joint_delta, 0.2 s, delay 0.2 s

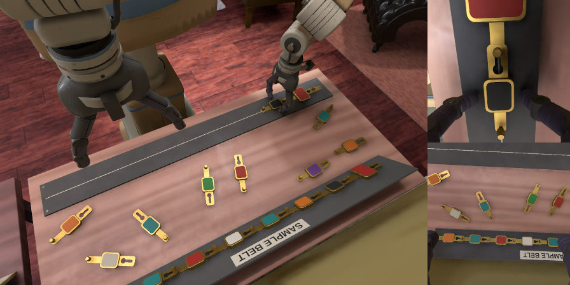R joints 130 2 -116 85 -69 41 82, 399 -93 323, 0 0 -100, 0 100 0, 126, tips 0 -74 146, 0 74 147. L joints 79 56 -117 122 -61 -24 -29, 251 336 24, 0 0 -100, 100 0 0, 44, tips 0 31 146, 0 -30 146. Torso joints 541. Base. Camera 624 -75 644, -45 23 -86, 44 90 1

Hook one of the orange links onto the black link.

L565512500495470560495498t500499500i500501500 B500500500
